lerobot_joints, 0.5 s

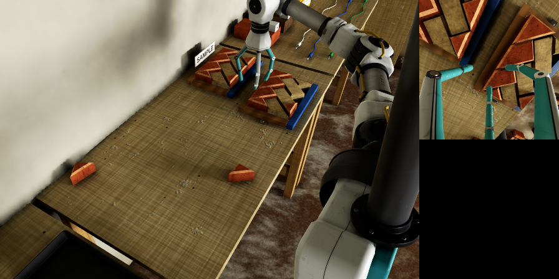R joints 93 74 -71 67 -98 101 -15, 553 -593 83, 0 0 -100, -99 -11 0, 75, tips 0 -51 200, 44 26 199, -25 15 200. Torso joints 233. Base. Camera 70 344 774, 43 -59 -69, -81 -59 0
{"j1.pos": 92.7, "j2.pos": 74.3, "j3.pos": -71.0, "j4.pos": 66.9, "j5.pos": -97.6, "j6.pos": 101.2, "j7.pos": -14.8, "grip.pos": 43, "thumb_x.pos": 0.0, "thumb_y.pos": -51.5, "thumb_z.pos": 199.7, "index_x.pos": 44.4, "index_y.pos": 25.6, "index_z.pos": 199.3, "middle_x.pos": -24.8, "middle_y.pos": 14.7, "middle_z.pos": 200.0, "t1.pos": 232.9, "forward.pos": 0.0, "left.pos": 0.0, "turn_left.pos": 0.0}

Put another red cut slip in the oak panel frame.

{"j1.pos": 92.0, "j2.pos": 74.4, "j3.pos": -71.1, "j4.pos": 64.7, "j5.pos": -97.2, "j6.pos": 100.1, "j7.pos": -16.8, "grip.pos": 43, "thumb_x.pos": 0.0, "thumb_y.pos": -51.9, "thumb_z.pos": 199.6, "index_x.pos": 44.1, "index_y.pos": 25.3, "index_z.pos": 199.3, "middle_x.pos": -24.6, "middle_y.pos": 14.4, "middle_z.pos": 199.9, "t1.pos": 233.0, "forward.pos": 19.2, "left.pos": 36.8, "turn_left.pos": 0.0}
